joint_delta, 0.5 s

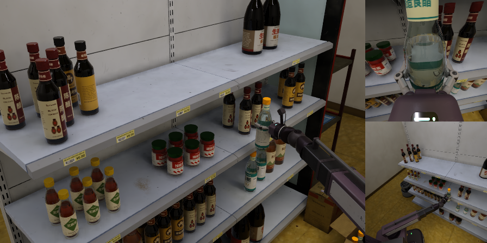R joints 78 53 96 -90 24 -90, 297 -773 514, 59 -81 0, -81 -59 1, 60. Torso joints 545. Camera 645 664 1247, 1 -89 -45, -100 0 -1

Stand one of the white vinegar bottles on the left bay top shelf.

R500500500504500497490 T547
